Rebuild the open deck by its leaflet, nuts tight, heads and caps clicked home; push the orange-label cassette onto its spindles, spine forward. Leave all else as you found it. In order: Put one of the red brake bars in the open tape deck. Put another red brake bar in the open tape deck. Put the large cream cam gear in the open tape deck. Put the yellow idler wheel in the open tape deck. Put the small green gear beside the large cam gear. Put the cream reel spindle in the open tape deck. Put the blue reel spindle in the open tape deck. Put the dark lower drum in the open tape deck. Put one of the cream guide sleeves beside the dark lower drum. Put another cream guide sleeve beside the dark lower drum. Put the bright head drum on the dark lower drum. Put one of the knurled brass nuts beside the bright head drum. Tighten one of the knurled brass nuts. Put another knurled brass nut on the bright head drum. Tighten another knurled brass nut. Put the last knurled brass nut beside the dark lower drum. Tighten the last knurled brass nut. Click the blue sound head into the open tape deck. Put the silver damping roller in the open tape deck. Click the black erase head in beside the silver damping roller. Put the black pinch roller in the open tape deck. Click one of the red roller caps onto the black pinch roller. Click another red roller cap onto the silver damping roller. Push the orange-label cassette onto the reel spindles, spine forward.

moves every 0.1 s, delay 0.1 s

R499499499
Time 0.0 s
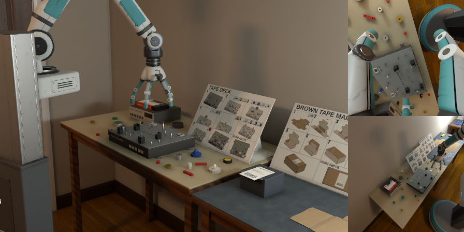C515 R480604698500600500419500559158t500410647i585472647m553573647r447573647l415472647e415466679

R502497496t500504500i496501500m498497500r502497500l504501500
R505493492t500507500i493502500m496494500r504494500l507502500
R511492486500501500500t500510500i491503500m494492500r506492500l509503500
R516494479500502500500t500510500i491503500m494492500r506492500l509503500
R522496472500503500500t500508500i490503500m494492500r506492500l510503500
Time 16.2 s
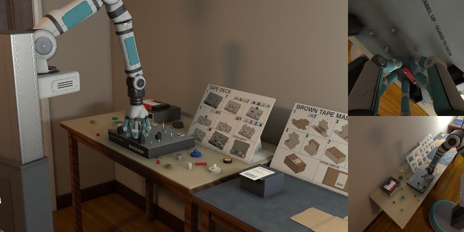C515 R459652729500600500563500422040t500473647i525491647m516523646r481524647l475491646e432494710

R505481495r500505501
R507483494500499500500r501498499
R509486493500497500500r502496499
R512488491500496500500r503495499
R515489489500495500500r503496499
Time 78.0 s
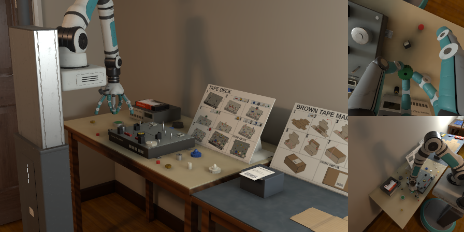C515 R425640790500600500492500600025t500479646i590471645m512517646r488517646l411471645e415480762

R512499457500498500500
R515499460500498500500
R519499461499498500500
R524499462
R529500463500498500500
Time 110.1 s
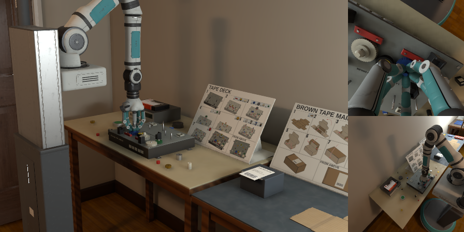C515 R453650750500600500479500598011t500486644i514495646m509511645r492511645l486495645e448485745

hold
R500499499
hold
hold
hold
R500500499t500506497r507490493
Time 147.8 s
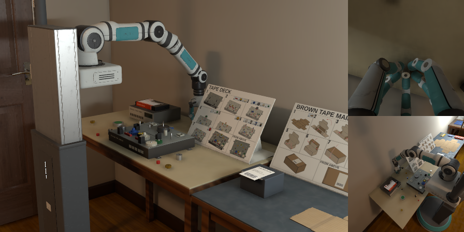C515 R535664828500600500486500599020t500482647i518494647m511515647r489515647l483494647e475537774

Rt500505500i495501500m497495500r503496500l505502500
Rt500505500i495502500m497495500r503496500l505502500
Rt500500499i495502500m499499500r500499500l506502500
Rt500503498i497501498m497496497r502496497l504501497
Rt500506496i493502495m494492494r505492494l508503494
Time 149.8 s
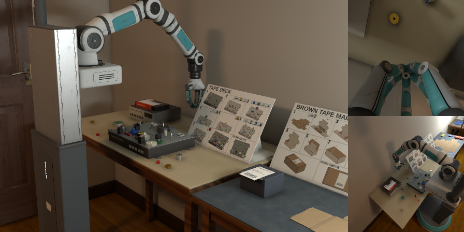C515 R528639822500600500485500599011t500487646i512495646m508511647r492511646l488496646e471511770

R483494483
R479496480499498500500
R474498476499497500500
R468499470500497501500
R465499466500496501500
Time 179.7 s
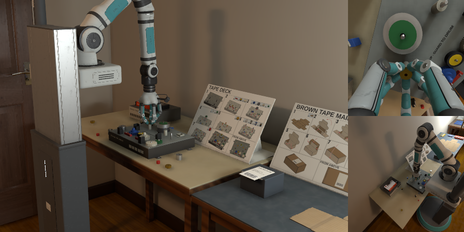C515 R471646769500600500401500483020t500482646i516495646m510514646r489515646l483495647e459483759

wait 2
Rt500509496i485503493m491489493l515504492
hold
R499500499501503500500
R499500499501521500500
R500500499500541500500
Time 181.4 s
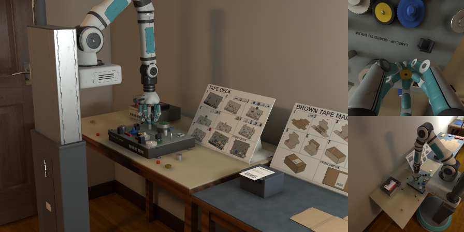C515 R471646769500600500512500599020t500482646i516494647m511514647r489515646l483495647e459483758

R500500499500552500500
R500500499500551500500
R500500499500551500500
R500500499500552500500
R500500499500552500500
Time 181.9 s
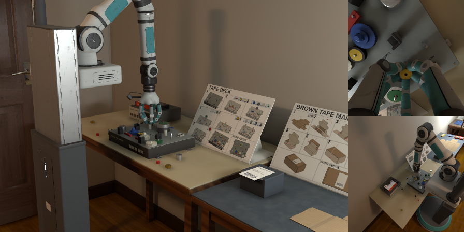C515 R471646770500600500589500546020t500482646i516494647m510514647r489515646l483494647e459483758

R500500499500551500500
R500500499500551500500
R499500499500551500500
R499500499500552500500
R499500498500552500500
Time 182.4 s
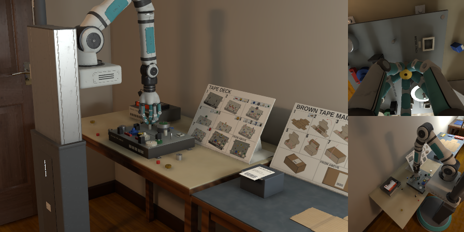C515 R471646770500600500588500453020t500482646i516495647m510514647r489515646l483494647e459483758

R499500498500551500500
R499500499500551500500m491489492
R499500499500552500500
R499500499500552500500
R499500499500551500500
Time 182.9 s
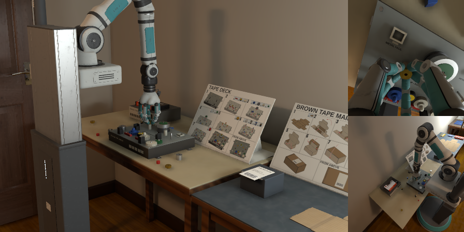C515 R471646770500600501511501401020t500483646i516495647m510514647r489515646l483494647e459483758

R499500499499551500500
R499500499499542500500
R498500499500523500500
R498500499500507500500r508491494l515505492
hold
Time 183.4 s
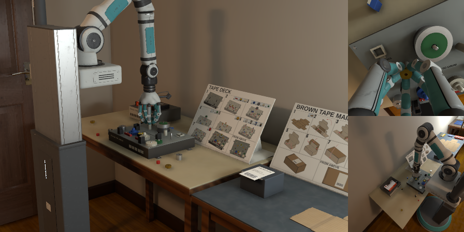C515 R471646770500600501439501421020t500482646i516495647m510514647r489515646l483494647e459483758

hold
R500499499
hold
hold
hold
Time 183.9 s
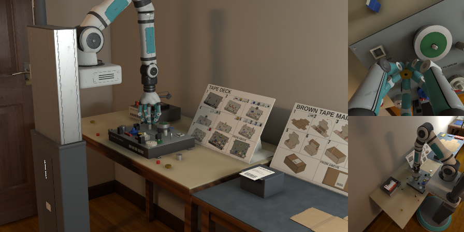C515 R471646770500600500438500421020t500483646i516495647m510514647r489515646l483494647e459483758

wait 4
R499500499500499500500t500507496i489503494m493491495r505493496l511504494
R499501499500497500500t500502499i496501498m498497498r502497499l504501498
R499500499500495500500t500499500i500499500m500501500r500501500l499500500
R499500499500490500500r500501500
R499501499500474500500t500499500i500499500m500501500r500501500l499500500
R499500499500457500500t500499500i500499500m501500500r499501500l499500500
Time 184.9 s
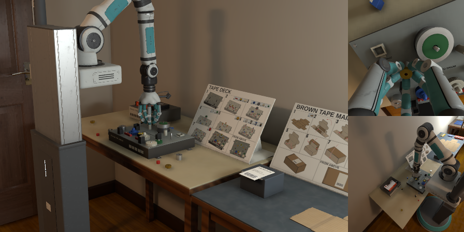C515 R471646770500600500446500416023t500481647i518494647m511516647r489516646l482494647e459483758

R499500499500451500500t500497500i502499500m502502500r498502500l497499500
R500499499500450500500t500497500i503499499m503502499
R500499499500450500500r499501500
R500499499501450500500m501501500l498500500
R500499499501450500500
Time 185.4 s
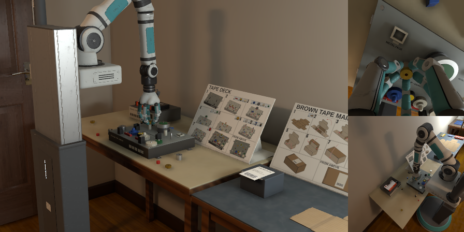C515 R471647770500600500531500405029t500478647i521493647m513518646r487518646l479493647e458483759

R500499498500449500500
R500500498500449500500
R500500499500450500500
R500499499500450501500
R499499499500450501500r499500500
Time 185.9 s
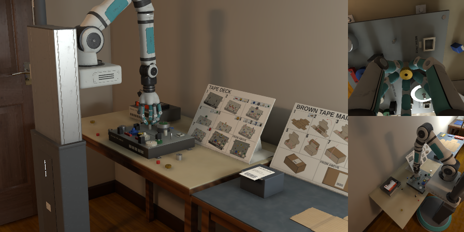C515 R471647770501600500596499472029t500477647i522493646m514519647r487518646l478493647e459483759

R500499499500449500500
R500499499500449500500
R500499499500449500500
R500499499501449500500
R500499499500450500500
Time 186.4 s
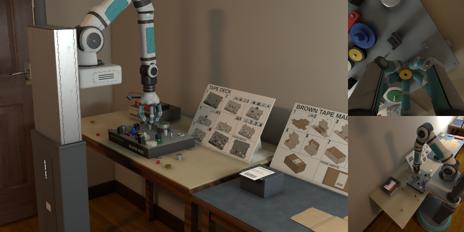C515 R471647770500600500578500563030t500477647i522493646m514519647r486518646l478493647e459483759

R500499498500450500500
R500499499500450500500
R500499499500450500500
R500499499500449500500
R499499499500449501500
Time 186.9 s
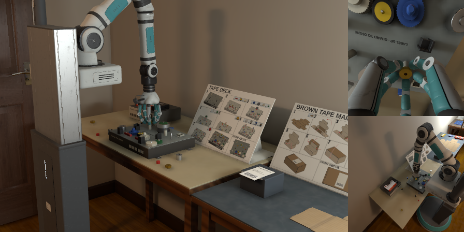C515 R471646770501600500493500600030t500477647i522493646m514519647r486518646l478493647e458483759

R499499499500450501500
R500500499501449500500
R500500498501449500500
R500499498500450500500
R500499499500450500500
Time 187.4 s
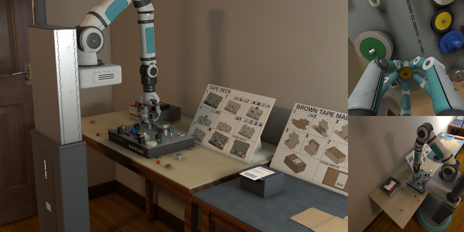C515 R471647770500600500414500551030t500477647i522493646m514519647r486518646l478493647e459483759

R500499499500450500500
R500499499500449500500
R500499499501454500500
R500499499501473500500
hold
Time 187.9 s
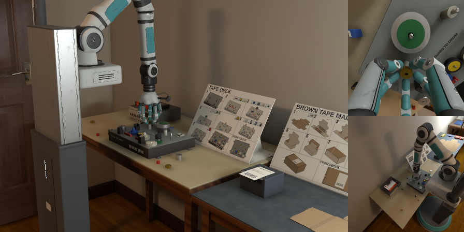C515 R471646770500600500408500461030t500477647i522493646m514519647r486518646l478493647e458483759

hold
R499500498500501500500t500501500r500501500l501500499
R499500498500505500500t500504500i497501500m498497500r502498500l505501499
R500499499500512500500t500505500i496501500m497496500r503497500
R500499499500528500500t500505500i496501500m497496500l504501500
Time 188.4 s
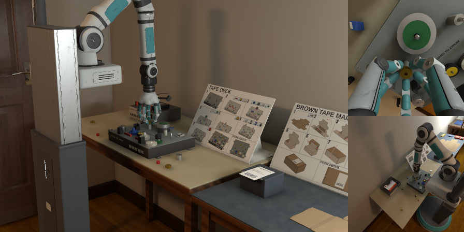C515 R471646770500600500410500457028t500479647i521493646m513518647r487518646l479493646e459483759

R500499499500543500500t500500499i495501500m497495500r503496500l504501500
R499499499500550500500t500499499i500501500m499499499r503496500l504502500
R499500499500551500500r503496500l499500500
R500500499500551500500t500506498i495503497m495495497r502497498l505501497
R500500498500551500500t500510496i488504494m493491495r504493495l510502494
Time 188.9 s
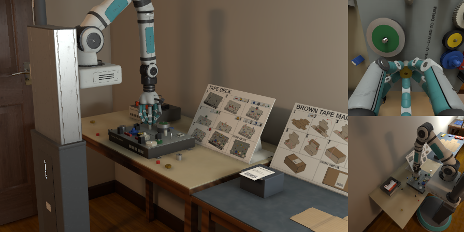C515 R471646770500600500405500532022t500479647i519493647m512515647r490514647l482495647e458483759

R500500498500551500500t500512495i484506491m491488493r506490492l515503492
R500499499500551500500i485505492r506489493
R500499499500551500500m493488493l515502492
R499499499500550500500i487505493
R499499499500550500500
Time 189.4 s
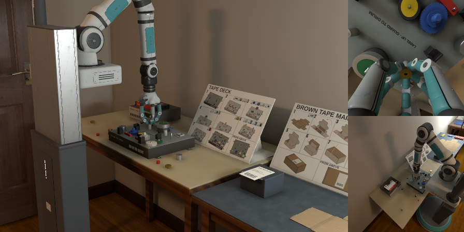C515 R471647770500600500473500596019t500482647i517494646m510514646r490514646l483495646e459483759

R499499498500551500500
R499499498500551500500
R499499499500551500500
R499499499500551500500
R499499499500551500500
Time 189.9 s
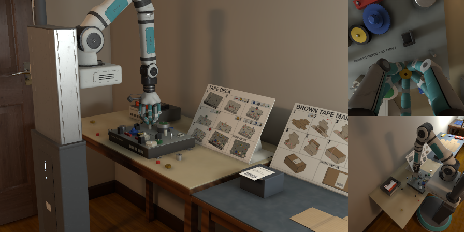C515 R471647770500600500564500577019t500482647i517494646m509514647r490514646l483495646e459483759

R499499499500551500500i487504493m495488493r507489493l515501492
R499499499500551500500
R499499499500551500500
R499499499500551500500
R499499499500551500500
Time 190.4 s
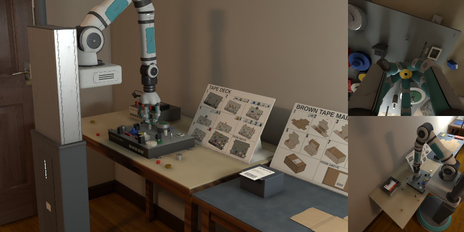C515 R471647770500600500600500490019t500482646i517494646m510514647r490514646l483495646e459483758

R499499500500551500500
R499499500500551500500
R499499500500551500500
R499499500500551500500
R499499500500551500500
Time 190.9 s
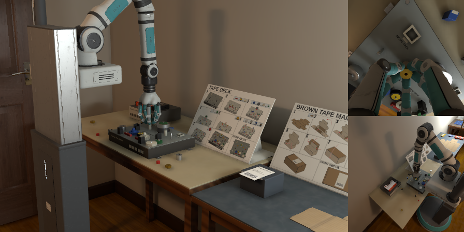C515 R471647769500600500548500412019t500482646i517494646m510514647r490514646l483495646e459483758

R499499500500551499500
R500499500500551499500i486505492r505489493l515500492
R500499500500551500500
R500499500500546500500
R500499500500527500500
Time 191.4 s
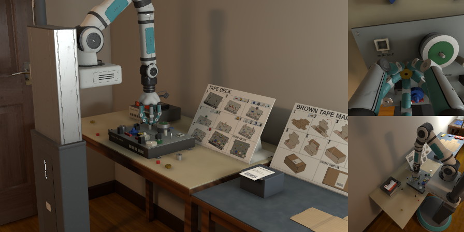C515 R471647770500600500454500411019t500482646i517494647m511514647r491514646l483495646e459483759

hold
hold
Rt500509495m495489494r505489494
Rt500505498i493502497m498494498r502495498l507500497
R500499499500497500500t500499500i500500501m499500500r500501500l500500501
R500499499500494500500i501500500m500501500l499500500
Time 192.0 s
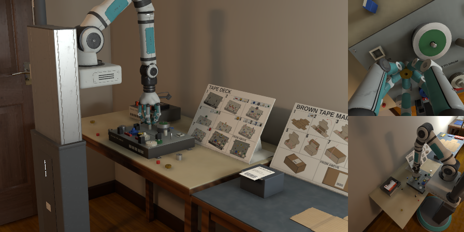C515 R471647770500600500434500425019t500482647i518494647m511514647r490514646l483495646e459483759

R500500500500489500500m501500499r500500499
R500500500500473500500t500500499i501500499m501500499r500500499l499499499
R500500499501457500500t500498499i501499499m502500499r499501499
R500499499501450500500t500497500i503498500m502501500r498503500l497499500
R500499498500449500500m502501500l498499500
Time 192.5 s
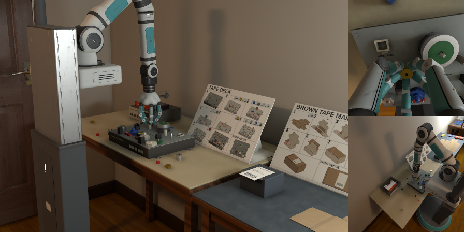C515 R471647770500600500470500405024t500480646i520494647m512517647r488516646l481494646e459484759

R500499499500449500500i501499500
R500499499500449500500m501501500l499500500
R499499499501449500500i500501500
R499500498501449500500m500501500
R500500498500449500500r499500501l499500501
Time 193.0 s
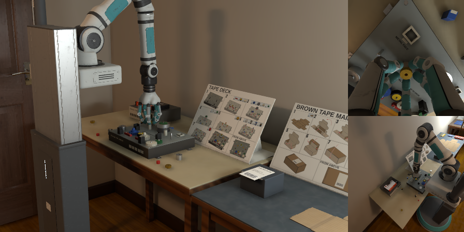C515 R471647770500600500562500422029t500477647i522492647m514518647r487518646l479493646e459483759

R500499499500449500500
R500499499500449500500
R500499499500449500500
R500499499500449500500
R500499499500449500500
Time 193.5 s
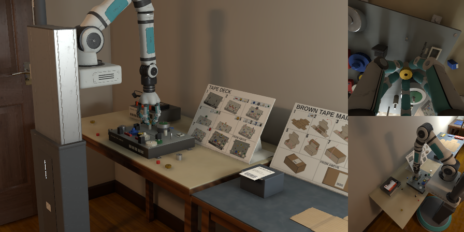C515 R471647770501600500600499508030t500477647i522493647m514519647r486518647l478493647e459483759

R500499498500450501500
R500500499500450501500
R500500499501448500500
R499499499501448500500
R499499498500449500500
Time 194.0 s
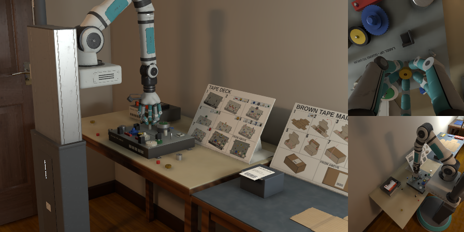C515 R471647770500600500550500587030t500477647i522493647m514519647r486518647l478493647e459484759

R500499499500449500500
R500499499500449500500
R500499499500449500500
R500499499500449500500
R500499499500449500500
